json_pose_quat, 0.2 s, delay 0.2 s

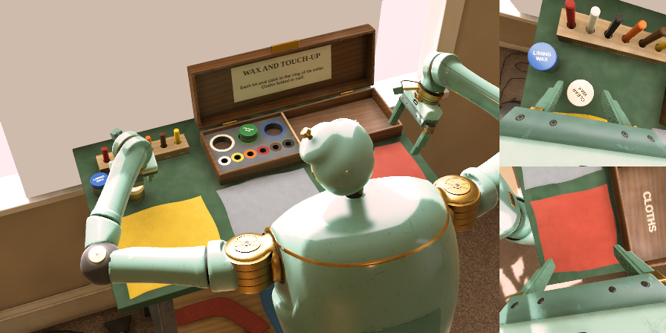R 443 -283 936, 0 34 -94, 100 1 1, 110. L 599 402 858, 42 0 -91, 1 -100 0, 71. Base. Camera -763 533 2272, 66 -22 -72, -33 -94 -2
{"right": {"position": [0.443, -0.283, 0.936], "rotation": [0.121, -0.692, -0.701, -0.125], "gripper": 0.110}, "left": {"position": [0.599, 0.402, 0.858], "rotation": [0.002, -0.977, -0.003, -0.213], "gripper": 0.071}, "base": [0.000, 0.000, 0.000]}

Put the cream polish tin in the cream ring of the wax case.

{"left": {"position": [0.598, 0.402, 0.844]}}
